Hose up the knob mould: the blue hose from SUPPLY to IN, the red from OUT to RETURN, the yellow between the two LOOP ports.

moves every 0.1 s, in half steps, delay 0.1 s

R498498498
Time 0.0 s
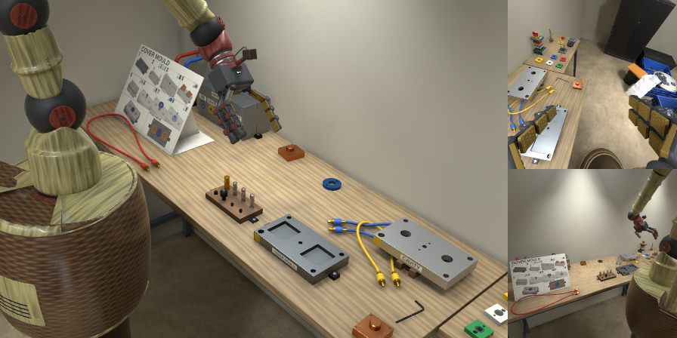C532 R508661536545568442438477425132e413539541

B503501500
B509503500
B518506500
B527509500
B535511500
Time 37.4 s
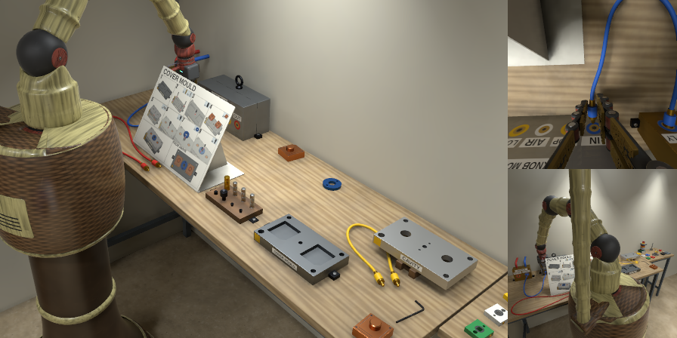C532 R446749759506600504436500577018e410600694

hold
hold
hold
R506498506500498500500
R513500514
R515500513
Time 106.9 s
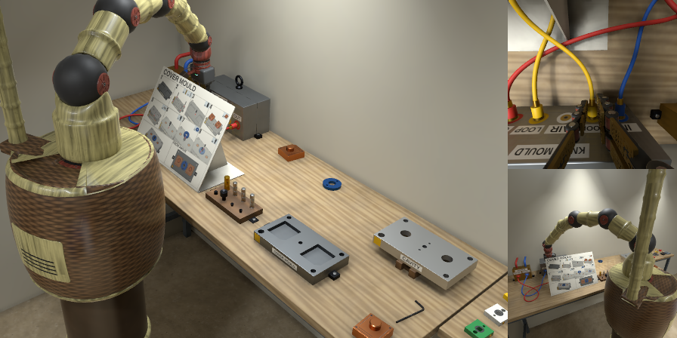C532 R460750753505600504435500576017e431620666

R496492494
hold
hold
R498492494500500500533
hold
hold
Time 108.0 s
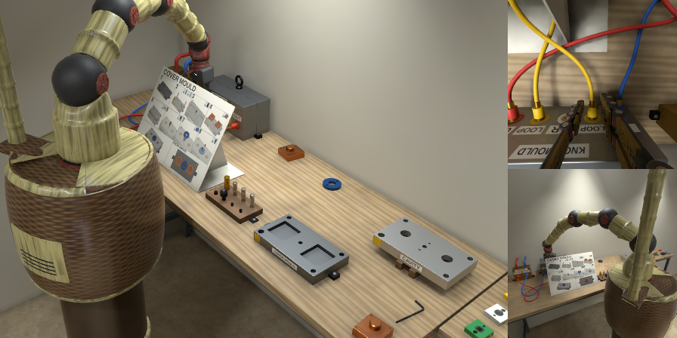C532 R460749753505600504435500576038e431619666

hold
hold
R498484494
R494458492500502500500
R492426490496510502500
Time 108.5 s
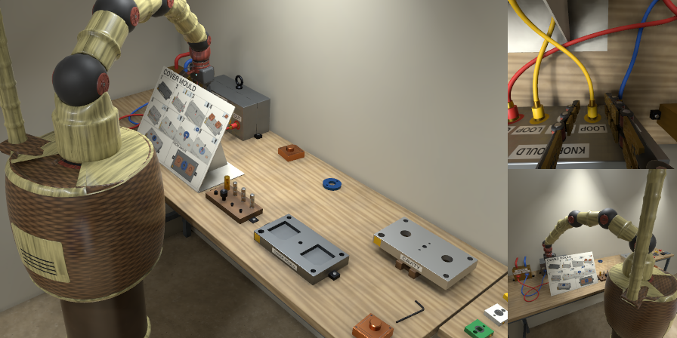C532 R460749753505600504435500576050e431619666

R491400484488526504500
R493388478480542507500
R497378474474554511500
R503376468473562515500
R509376462475564517500
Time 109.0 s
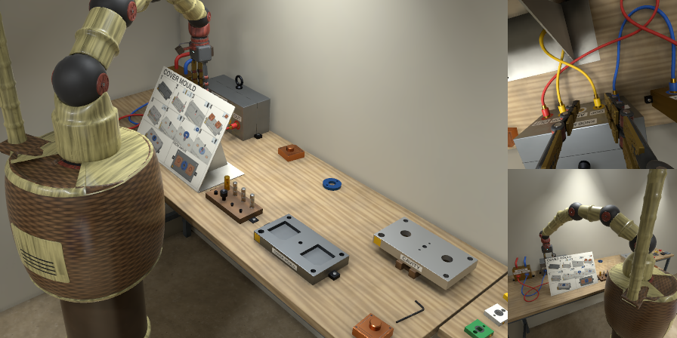C532 R458729750502600495452505588050e430607664

R510378456475564519500
R510382448477564521500
R510392440477564523500
R511402432481564523500
R511414424483562523500
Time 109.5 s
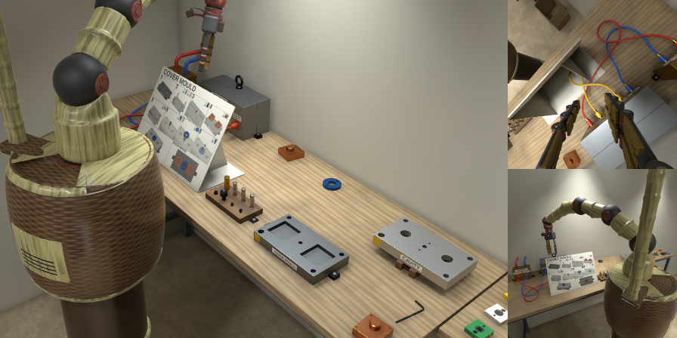C532 R460698739476595479507523597050e439598659

R511430414485562525500
R511450408487560526500
R511468408489558524500
R507484414493554522500
R503504424495548520500
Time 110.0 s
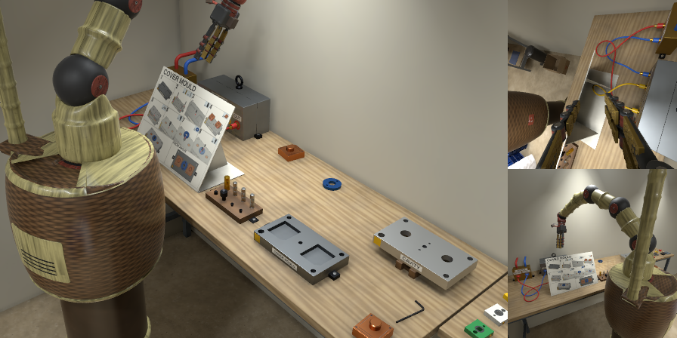C532 R463683719449585489548539578050e448581643

R501520432497542518500
R498532440497536516500
R494534452498528512500
R489538464
R485530479500504502500
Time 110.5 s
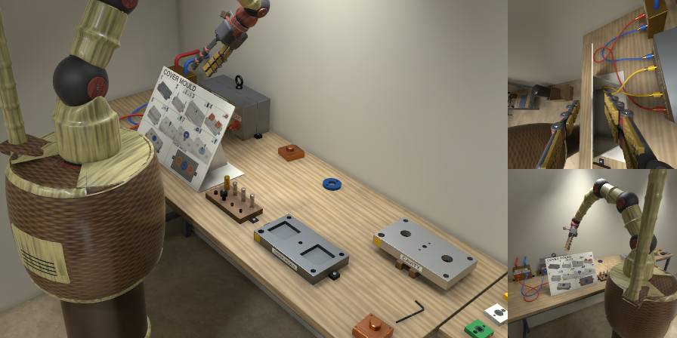C532 R463688703436577507566550557050e453574630

R488516490
R494504496
hold
hold
hold
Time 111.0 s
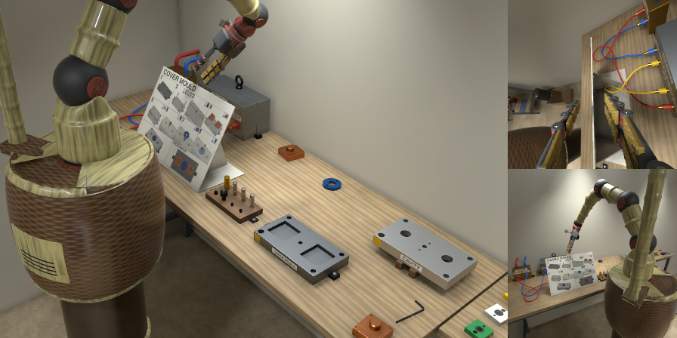C532 R461693700436576508566550555050e453574630

hold
hold
R496496498
hold
hold
R500498498
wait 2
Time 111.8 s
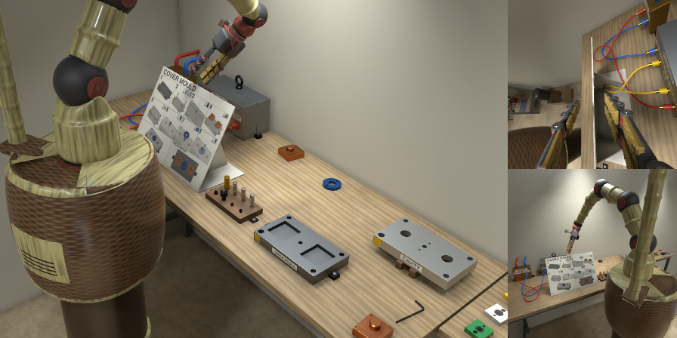C532 R461692700436576508566550555050e453574630

R494510492
R487526486500502500500
R481536481
R483536483
R483534483500502500500
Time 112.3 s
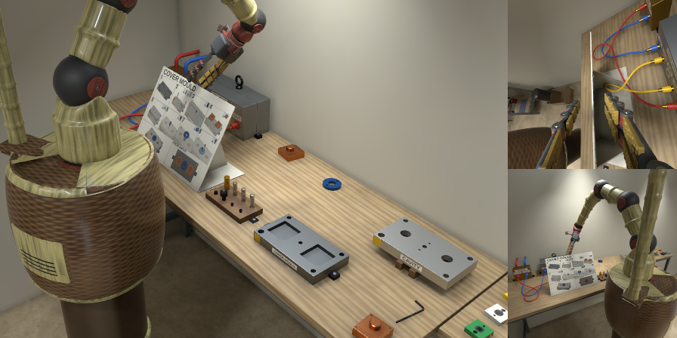C532 R459697698436576509567550555050e453575630

R485530487
R492516490
hold
hold
hold
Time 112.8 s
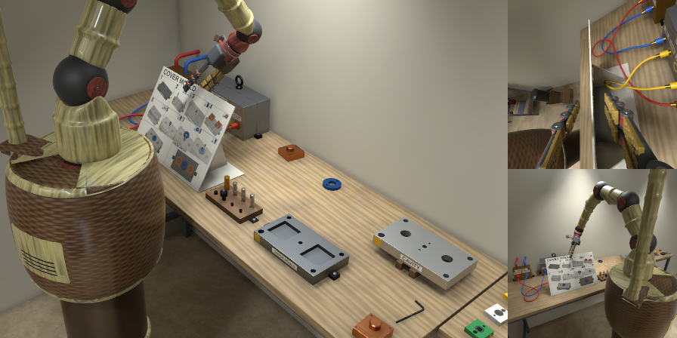C532 R456704696436576509567551554050e453577630

R498496496500500500460
R498496498500500500460
R500498498500500500460
R500498498
hold
R498496498500502500460
R498496498500500498460
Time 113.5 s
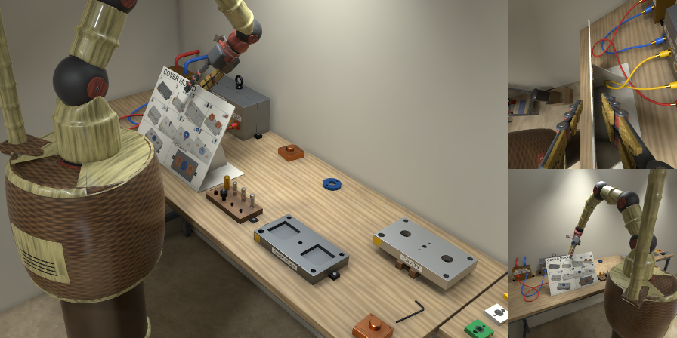C532 R457704696436576509567551554035e454577631

hold
R500496498500500500500
hold
hold
hold
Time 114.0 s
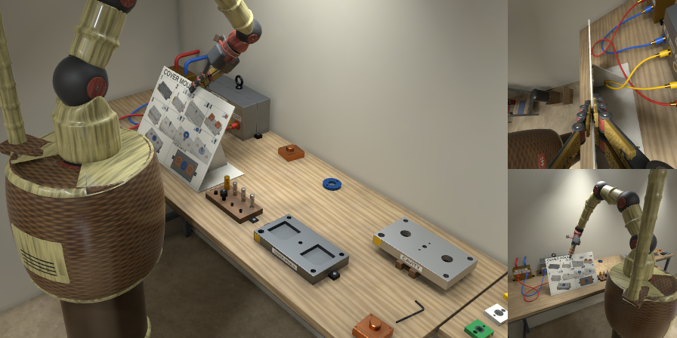C532 R456704696436576509568551554003e453577630

hold
hold
hold
R498496496
R492496500
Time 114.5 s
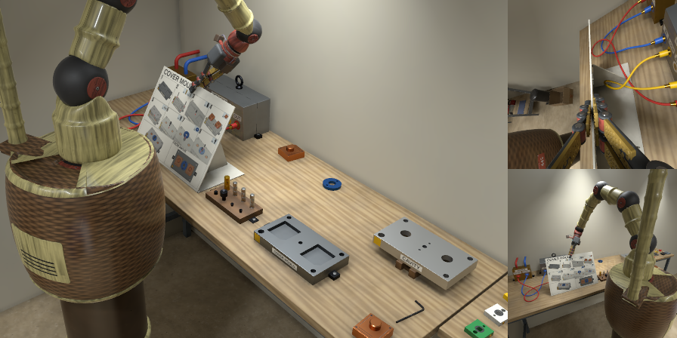C532 R457704696436576509568551554002e453577630

R476496513
R457494528
R438494542
R426492553
R422492561
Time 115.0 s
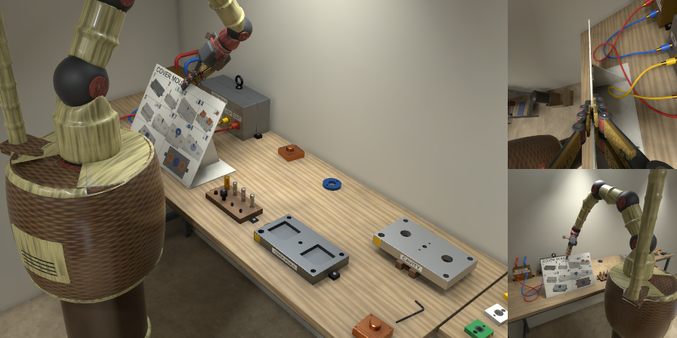C532 R447704702436576509568550554002e449577633

R426492567
R431494573
R437494576
R443494582
R451494584
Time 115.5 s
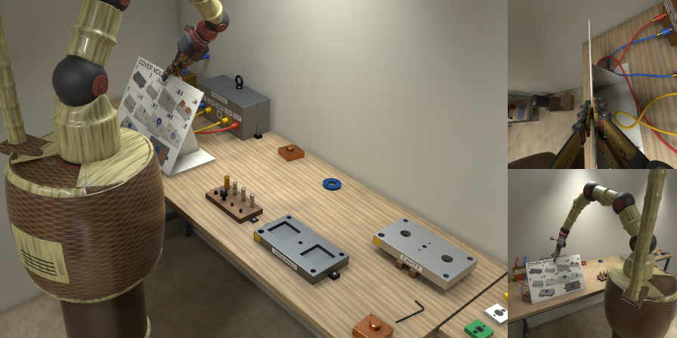C532 R429703721436577508568551554002e439579642

R461494587
R471496587
R485496583
R499496570504500502500
R514496556
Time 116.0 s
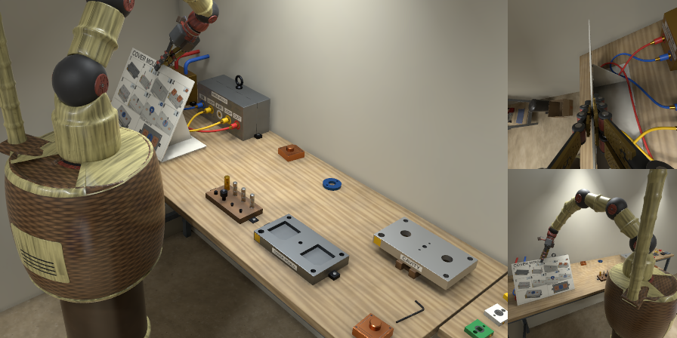C532 R421703743436577508567551554002e434590654

R522496543
R523494531502500500500
R519492521
R510494510
R504494502504500500500
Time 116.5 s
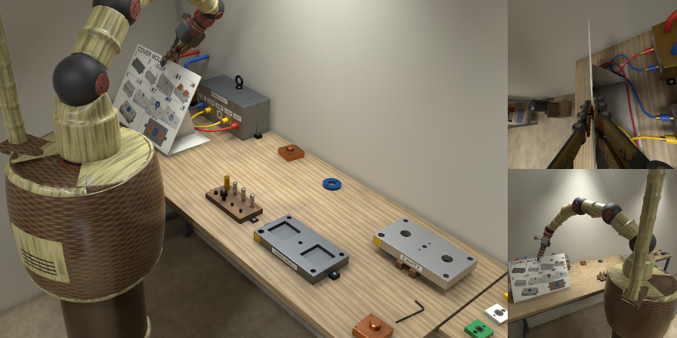C532 R425703752436576507566551554002e436600660

hold
hold
hold
hold
R502496496502500500540
R502494496502500500540
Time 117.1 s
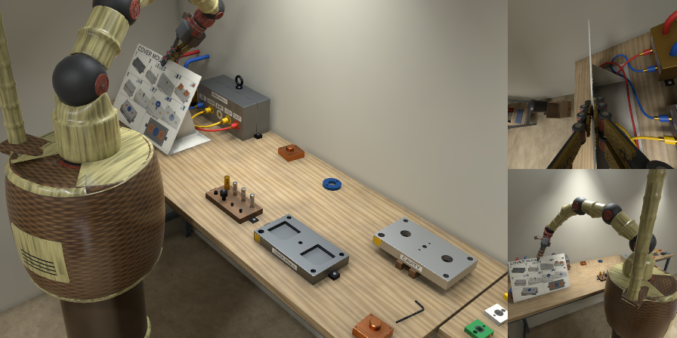C532 R425703753436576508567551555002e437600660

R502494496502500500540
R502494496502500500540
R500496496502500500540
R500498496500500500540
R500498496500500500539
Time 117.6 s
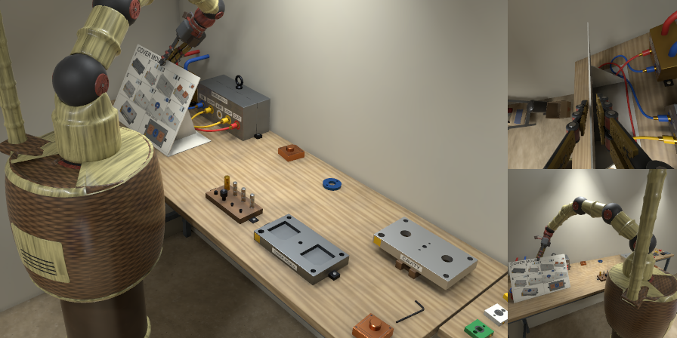C532 R426703753436576508567550555021e437600660

hold
R500496496
hold
hold
hold
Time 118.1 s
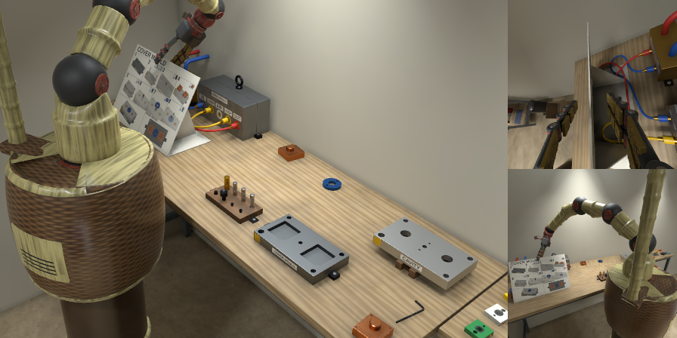C532 R425703753436576508567550555060e437600660

R502494496
R510474504
R523448513
R529424517500492494500
R528416511497482486500
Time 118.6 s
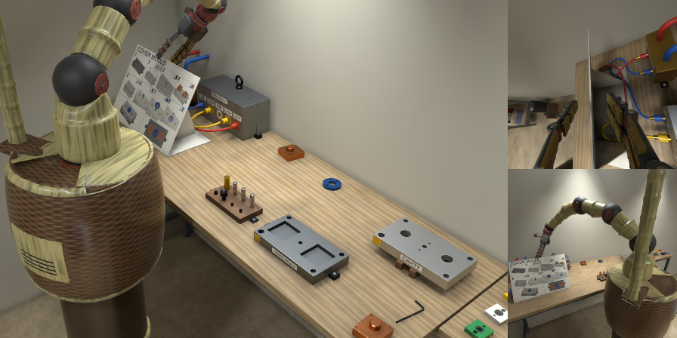C532 R428697755436576508567550555060e437599659

R514426499497470476500
R499446484497462466500
R489462474497456462500
R489466470497454462500
R491468470495454462500
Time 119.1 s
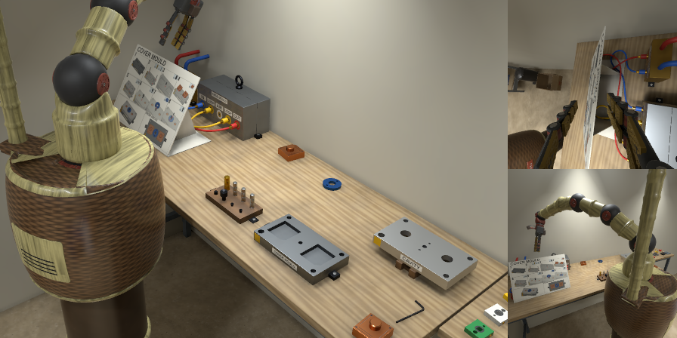C532 R430683754457590490558536573060e431595661

R493470470495454460500
R491472470495454460500
R491470470497454460500
R495472470499454460500
R503472472501456460500
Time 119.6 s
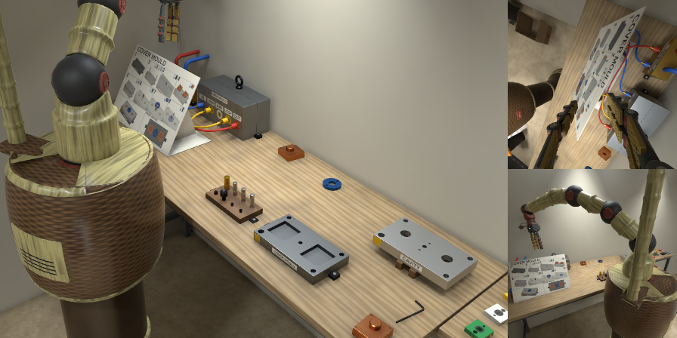C532 R428677748492597478538524589060e417587660

R511476472505458460500
R519478473509458462500
R525482473511460462500
R529484477513464464500
R527488479513468468500
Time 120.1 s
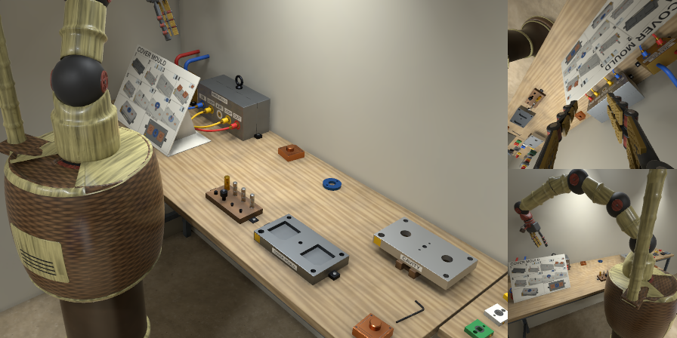C532 R432671742535593489507509599060e405572650

R525488481513470470500
R521490483511474474500
R519490485509476478500
R514494487505484486500
hold
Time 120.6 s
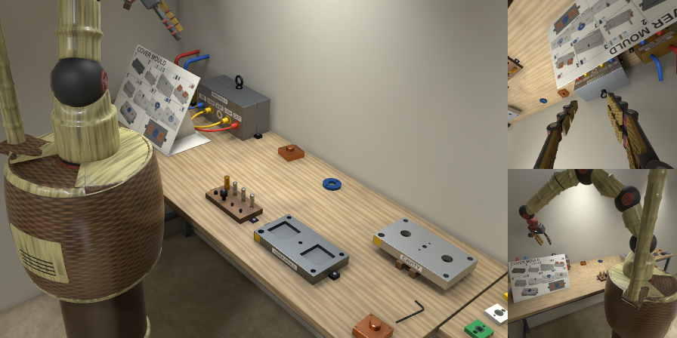C532 R438669739555583509484500599060e400563639

hold
hold
hold
hold
R502494492
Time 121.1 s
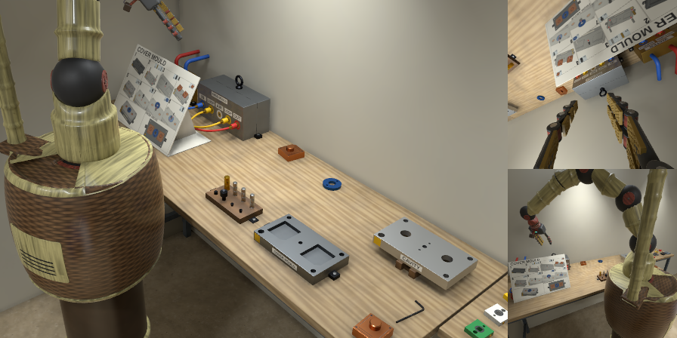C532 R438670739556582510483500599060e400562638

hold
hold
hold
hold
hold
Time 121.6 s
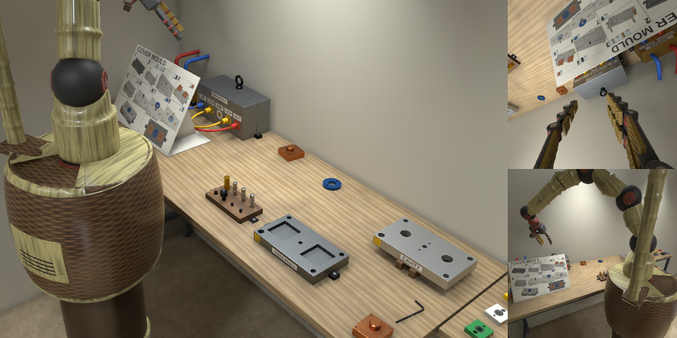C532 R438669738556582510483500599060e400562638

hold
hold
hold
hold
hold
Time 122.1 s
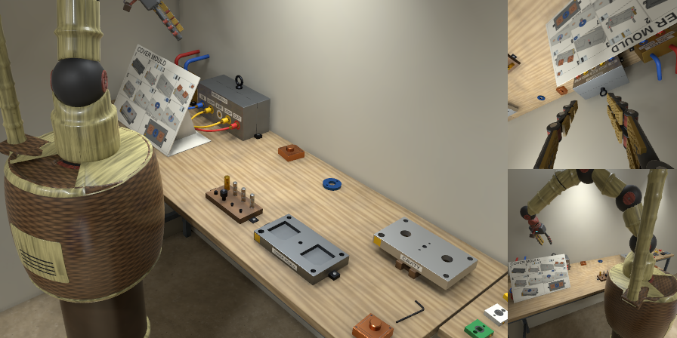C532 R438669738556582510483500599060e400562638

done
